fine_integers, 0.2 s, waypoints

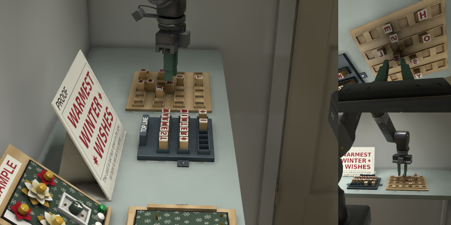R 543 -244 64, 0 0 -100, -25 -97 0, 27. Base. Camera 501 1077 597, 3 -90 -44, -100 -4 1
54316,-24366,6424,-31125,3950,13,2695,0,0,0

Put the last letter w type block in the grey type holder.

54407,-25091,5978,-31226,3415,-41,2695,-7,-3,0
